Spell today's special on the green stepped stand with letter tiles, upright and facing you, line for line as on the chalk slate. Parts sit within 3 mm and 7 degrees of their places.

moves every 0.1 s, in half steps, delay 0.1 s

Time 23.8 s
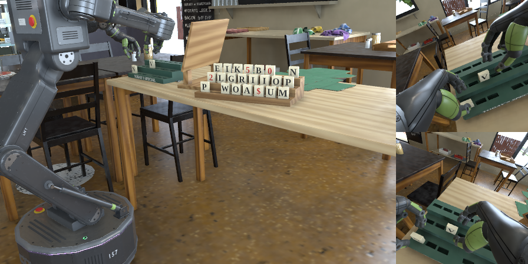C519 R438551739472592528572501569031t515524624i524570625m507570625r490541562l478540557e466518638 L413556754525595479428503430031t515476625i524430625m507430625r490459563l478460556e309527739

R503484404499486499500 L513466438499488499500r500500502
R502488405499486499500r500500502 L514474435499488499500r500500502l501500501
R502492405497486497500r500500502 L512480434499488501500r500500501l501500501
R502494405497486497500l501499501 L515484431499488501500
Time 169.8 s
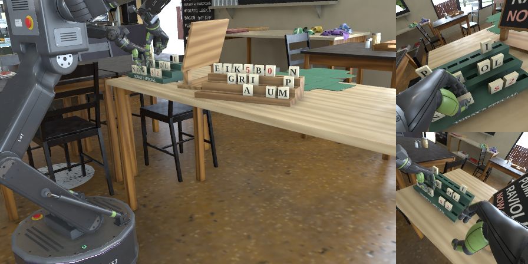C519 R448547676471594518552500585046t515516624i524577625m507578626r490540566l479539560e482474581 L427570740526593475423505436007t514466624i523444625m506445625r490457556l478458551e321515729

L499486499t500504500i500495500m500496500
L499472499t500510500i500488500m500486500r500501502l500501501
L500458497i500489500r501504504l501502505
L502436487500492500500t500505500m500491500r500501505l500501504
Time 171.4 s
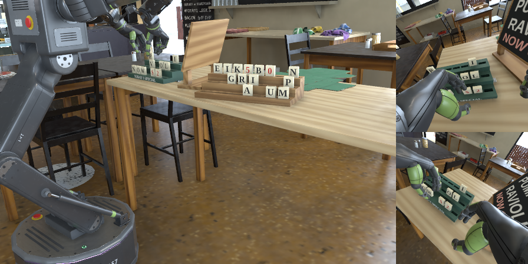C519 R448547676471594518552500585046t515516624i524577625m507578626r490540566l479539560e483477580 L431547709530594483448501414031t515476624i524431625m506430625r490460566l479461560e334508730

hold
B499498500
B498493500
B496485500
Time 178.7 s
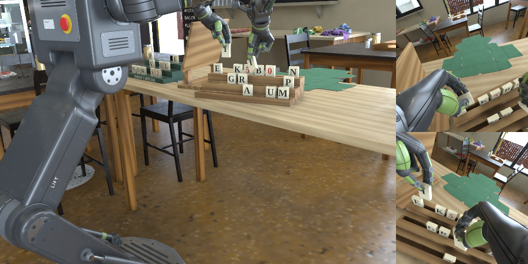C519 R548546608471594519554500584000t519538623i522548623m507556626r490540560l479540554e544479504 L527535639529594482445500416007t515465624i524443625m506443625r490460560l479460554e422500629

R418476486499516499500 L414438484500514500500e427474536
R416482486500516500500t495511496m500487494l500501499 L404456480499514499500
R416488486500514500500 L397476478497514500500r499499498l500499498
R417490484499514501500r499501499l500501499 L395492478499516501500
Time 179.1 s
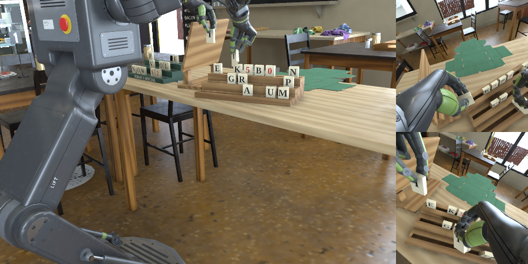C519 R533541606474594521561499579000t519539623i522548623m505556625r491541558l479540552e542471503 L512521636527594479438501421007t515465624i524443625m506443625r490459558l479459552e407494636

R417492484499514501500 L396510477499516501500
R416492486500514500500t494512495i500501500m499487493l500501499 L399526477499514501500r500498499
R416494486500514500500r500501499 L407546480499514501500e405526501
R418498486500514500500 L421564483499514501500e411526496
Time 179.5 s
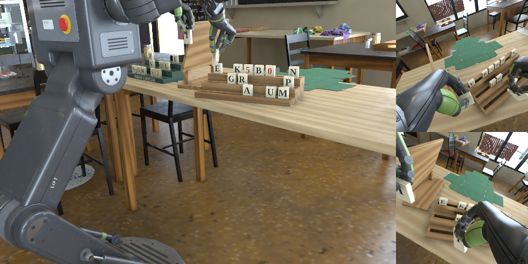C519 R513539602476594524570499571000t519538623i522548623m506556626r490542557l478541551e540468508 L487522630524594476429501429007t515465624i524443625m506443625r490458556l478458551e385498639

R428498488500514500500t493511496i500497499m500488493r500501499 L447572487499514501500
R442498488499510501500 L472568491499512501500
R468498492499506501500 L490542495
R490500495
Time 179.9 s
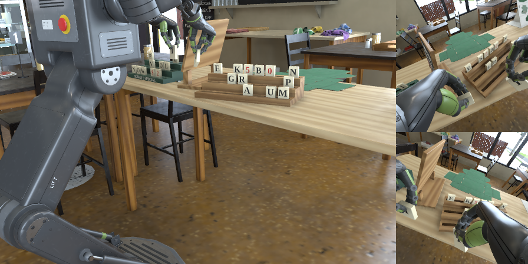C519 R497538600479594526577499564000t518538623i522546622m506556626r490543556l478542551e536466517 L475537627522594474422500437007t515465624i524443625m506443625r490457556l478458551e371504638

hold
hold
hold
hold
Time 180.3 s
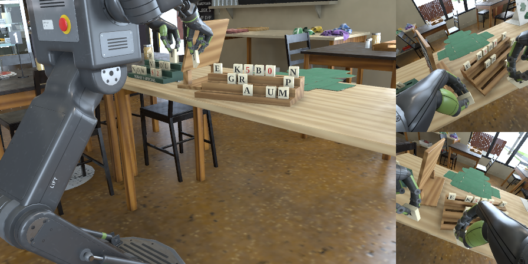C519 R496539600479594526578500563000t516536624i522547622m507556626r490543556l478542551e536466518 L475538627521594473422500437007t515465624i524443625m506443625r490457556l478458551e371505638

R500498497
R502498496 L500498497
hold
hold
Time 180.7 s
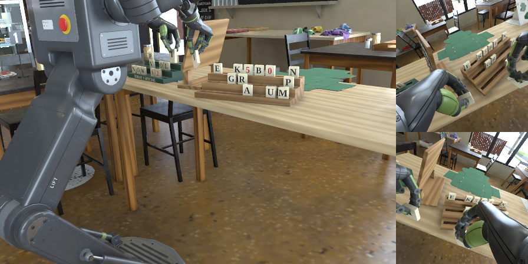C519 R496539599479594526578500563000t516536624i522547622m507556626r490543556l478542551e536466518 L475538627521594473422500437007t515465624i524443625m506443625r490457556l478458551e371505638

hold
R510498502506498503500
R522500506510494505500
R538504506515492505500e523522460
R550506500518490505500 L500498497
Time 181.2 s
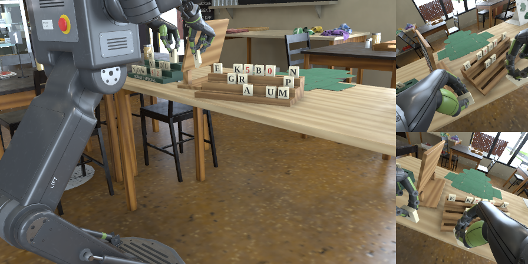C519 R498539601477593529576499565000t516536624i522547622m507556626r490543556l478542551e538468515 L474538627521594473422500437007t515465624i524443625m506443625r490457556l478458551e371505638

R554506493518488508500
R556508484519488509500
R556510478521488508500
R553514472521488508500
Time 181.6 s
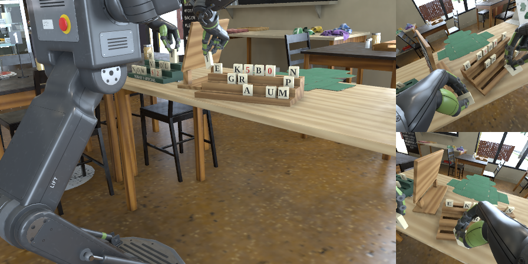C519 R510540600469587539571494570000t515536624i522547622m507556626r490543556l478542551e544476501 L475538627521594473422500437007t515465624i524443625m506443625r490457556l478458551e371504638

R552516468521488508500e510564414
R552518465520490506500e504568414
R552522462520490506500e497562421
R547524462518488508500e493552430
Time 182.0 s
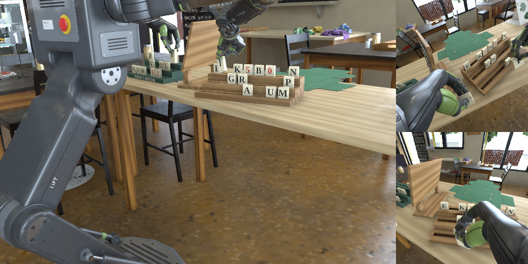C519 R521544594460578548565487575000t515536624i522547622m507556626r490543556l478542551e546489482 L475538627521594473422499437007t515465624i524443625m506443625r490457556l478458551e371504638

R542528460518488508500e486544442
R538530462521488508500
R534532466521488508500
R529540470519488509500
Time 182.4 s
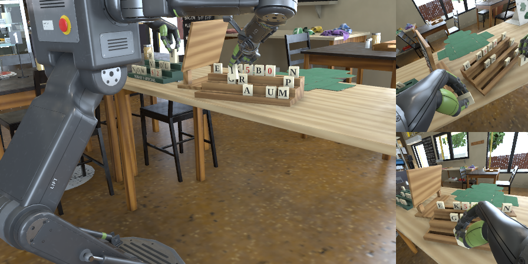C519 R531550586451568555559479578000t515536624i522547622m507556626r490543556l478542551e544498469 L475538627521594473422500437007t515465624i524443625m506443625r490457556l478458551e371505638

R523542475520490506500e497528500
R519544479520490506500
R512542486517490506500
R504540493514492506500
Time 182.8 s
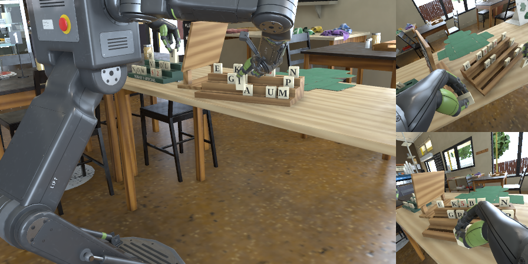C519 R537559580443557560554470579000t515536624i522547622m507556626r490543556l478542551e543504467 L475538627521594473422500437007t515465624i524443625m506443625r490457556l478458551e371504638

R500532497508496503500
R497524500
R496518501
R497516500
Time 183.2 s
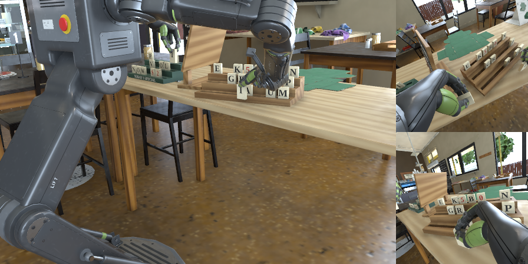C519 R537567580439551561551467579000t515536624i522547622m507556626r490543556l478542551e543509471 L475538627521594473422499437007t515465624i524443625m506443625r490457556l478458551e371504638

hold
hold
hold
hold
R499498499
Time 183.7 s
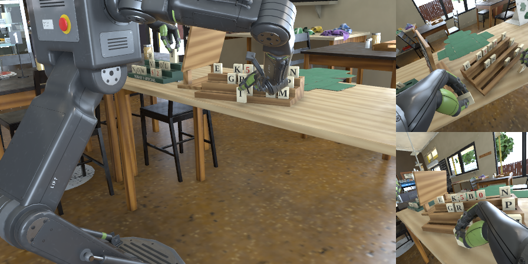C519 R537569580439551561551467579000t515536624i522547622m507556626r490543556l478542551e543510472 L475538627521594473422499437007t515465624i524443625m506443625r490457556l478458551e371504638

R500500500
R500504500497498503500
R497506500
R497506500497500500500
R497506500
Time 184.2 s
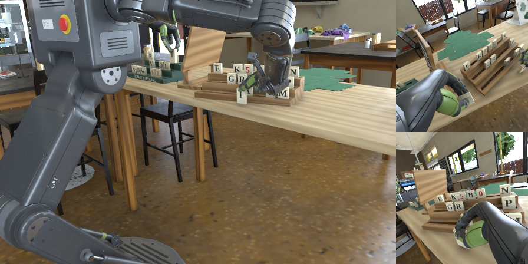C519 R537571580438551560551469580000t515536624i522547622m507556626r490543556l478542551e543510473 L475538627521594473422499437007t515465624i524443625m506443625r490457556l478458551e371504638

R497504500 Lt501484494i498509496
R499504499
R499502499
R499502499
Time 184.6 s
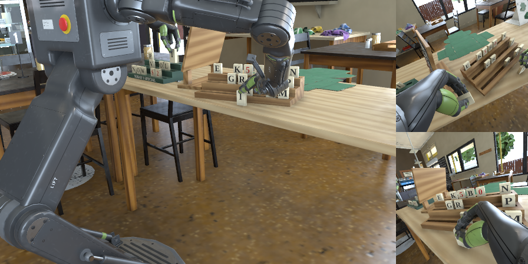C519 R537572580438552560551469580000t515536624i522547622m507556626r490543556l478542551e543511473 L475538627521594473422499437007t515465624i524443625m506443625r490457556l478458551e371504638

hold
R497502500
R497504500
R499498499
hold
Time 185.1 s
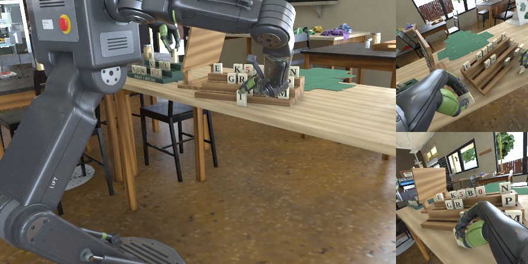C519 R537573580439551560551469580000t516536624i522547622m507556625r490543556l478542551e543511474 L475538627521594473422500437007t515465624i524443625m506443625r490457556l478458551e371504638

hold
R497498500
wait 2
Rt497509497i499500500m499491496
Rt499503499i499500500m500497499
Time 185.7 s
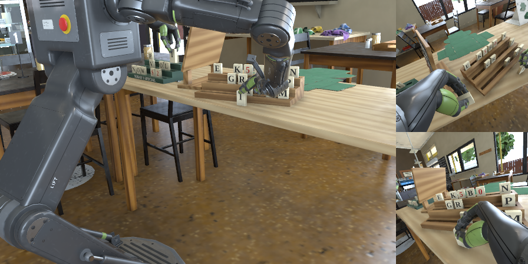C519 R537572580439552560551469580000t515536624i522547622m507556625r490543556l478542551e543511474 L475538627521594473422499437007t515465624i524443625m506443625r490457556l478458551e371504638

Rt500499500i500501500m500501500
Rt500497500i501503500m500503500
Rt500495500i501507501m500506500r500500501
Rt500487500i502518502m500514499r500497503l500499501
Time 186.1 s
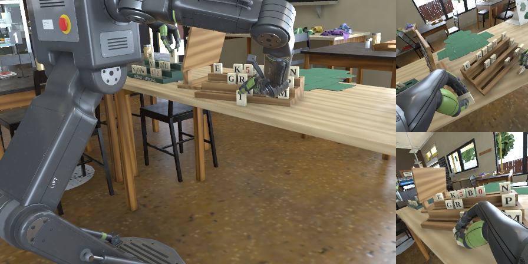C519 R537573580439552560551469580005t515533624i522549622m507558626r490543556l478542551e543511474 L475538627521594473422499437007t515465624i524443625m506443625r490457556l478458551e371504638

Rt500490500i501517502m499511499r500498506l501498505
Rt500495500i501513501r500499504l500498504
Ri500506501m499501500r500500503
Ri500503501r500500502l500499505
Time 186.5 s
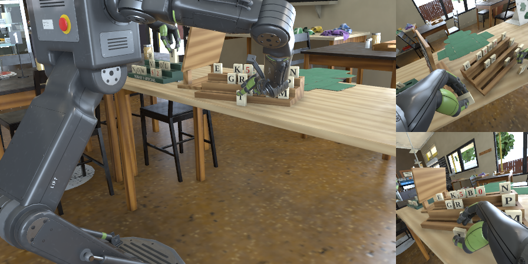C519 R537572580439552560551469580029t515524624i524566625m506570625r490540561l479540554e543511474 L475538627521594473422499437007t515465624i524443625m506443625r490457556l478458551e371504638

R497496500
R497492500494502497500i500501500r500500502
R497486500488504492500r500500502
R497480500482508489500r500500502
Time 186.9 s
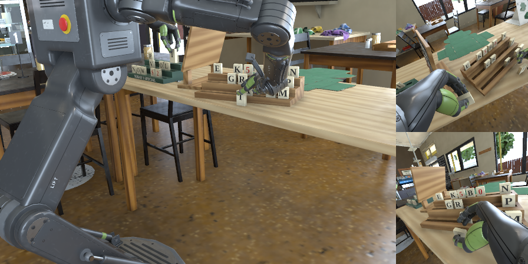C519 R537572580440554559552471580030t515524624i524569625m506570625r490540563l478539559e543511473 L475538627521594473422499437007t515465624i524443625m506443625r490457556l478458551e371504638

R496476501476510486500r500500502
R494476503474510486500r500500502
R494480503474508486500
R494484503474510486500
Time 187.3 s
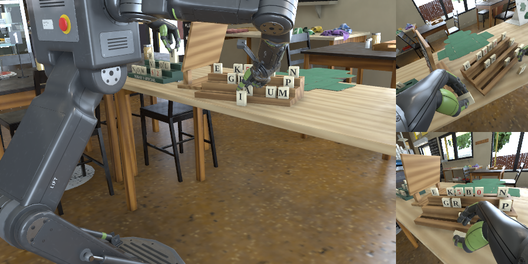C519 R537568580450570551555480581030t515524624i524569625m506570625r490540566l478539559e544504470 L475538627521594473422500437007t515465624i524443625m506443625r490457556l478458551e371504638

R493484504474510486500
R493488504474508486500e506468521
R493490504472508485500e508472526
R493492504472510485500e505474531
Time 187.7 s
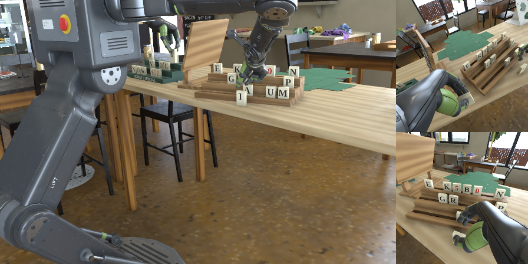C519 R537566581461583539559490580030t515524624i524569625m506570625r490540566l478539559e545496473 L475538627521594473422499437007t515465624i524443625m506443625r490457556l478458551e371504638

R494492505474510486500
R494496503476508489500
R494496503482506489500
hold
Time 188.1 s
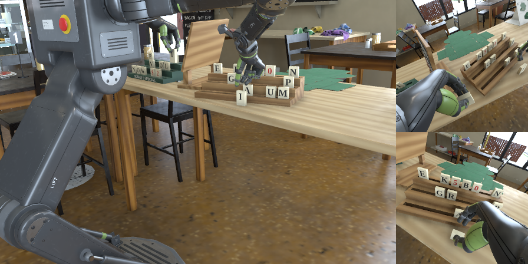C519 R536565581472593525564499577030t515524624i524569625m506570625r490540566l478539559e546491479 L475538627521594473422499437007t515465624i524443625m506443625r490457556l478458551e371505638

hold
R499500499499500501500i500499500
R500514497497502500500t500504500i500496500m500496500
R501528499
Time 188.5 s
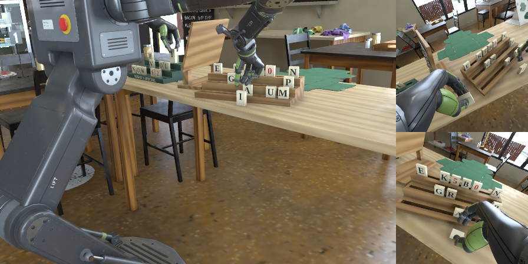C519 R536566581474594522565500576030t515525624i524569625m506570625r490540566l478539559e546490482 L475538627521594473422500437007t515465624i524443625m506443625r490457556l478458551e371504638

R501532499i500495500m500496500
R501528499t499503500i500495500m500496500
R499522499500500500500t499503500i500495500m500496500
R499514499t500503500i500495500m500496500
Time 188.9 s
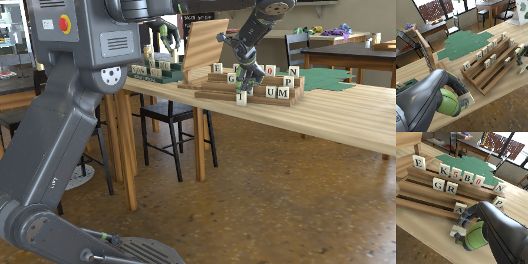C519 R537572581474594522565500576021t515529624i524563625m506565625r490540566l478539559e547493483 L475538627521594473422499437007t515465624i524443625m506443625r490457556l478458551e371504638

R499504499t500503500i500495500m500496500
Rt500503500i500495500m500496500
Rt500504500i500495500m500496500
Rt500504500i500495500m500495500
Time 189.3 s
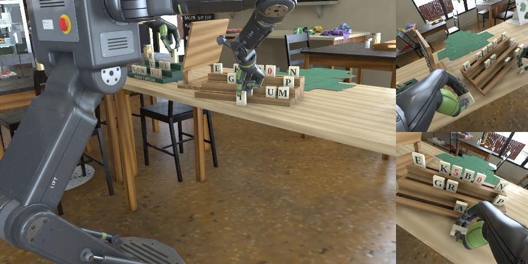C519 R537575581474594522565501576011t515532624i524557626m506559625r490540566l478539559e547495484 L475538627521594473422500437007t515465624i524443625m506443625r490457556l478458551e371504638

Rt500499500i500499500m500495500
Rt501506498i499496498m500498498r500500499
R499490499t502514495i498494497m500496497r500500497l501501498
R497480500t502521492i498492496m500495496
